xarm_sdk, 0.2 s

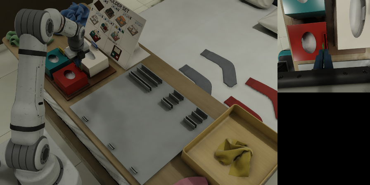R 484 399 146, 0 17 -99, 100 1 0, 2. Camera 32 -579 1145, 43 49 -76, 76 -66 0
arm.set_servo_cartesian([484.3, 398.8, 145.7, -180.0, -9.6, 90.8])
arm.set_gripper_position(15)

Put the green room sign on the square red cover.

arm.set_servo_cartesian([490.1, 417.7, 135.5, -180.2, -9.9, 90.8])
arm.set_gripper_position(0)
